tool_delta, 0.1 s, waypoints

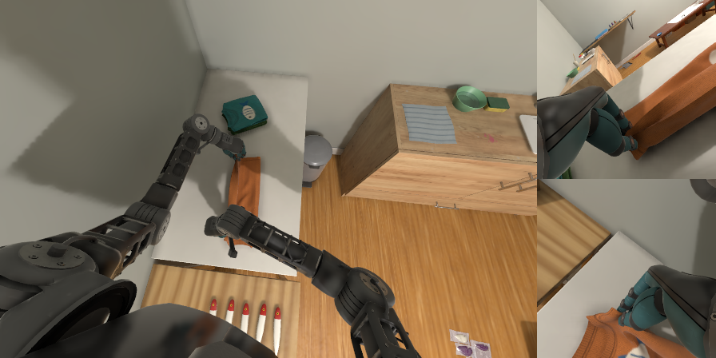R -162 765 82, 18 98 -2, -98 18 11, 0, tips 14 39 125, 22 51 126, 4 51 125, -13 47 121. L -130 781 397, 11 99 -2, -99 11 11, 1, tips 16 -33 125, 22 -50 125, 7 -50 126, -12 -47 122. Base. Camera 834, 0 93 36, 100 0 0

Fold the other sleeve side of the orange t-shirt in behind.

R500486489497500500500t505536482i496479489m501490494r500501500 L500487488497500500499t503463483i497521490m498511494r500499500 B499500500
